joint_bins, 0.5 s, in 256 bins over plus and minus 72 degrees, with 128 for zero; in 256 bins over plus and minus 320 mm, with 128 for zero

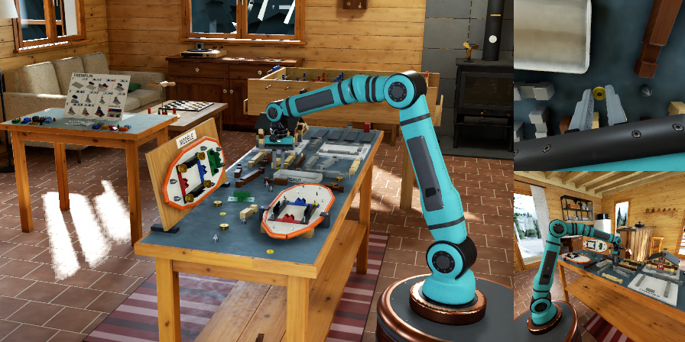R joints 45 16 93 0 70 56, 590 -528 31, 0 0 -100, 98 -19 0, 19. Base. Camera 965 1904 735, -11 -95 -28, -99 12 0

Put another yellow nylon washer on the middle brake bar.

120 119 130 128 135 136 29 128 128 128
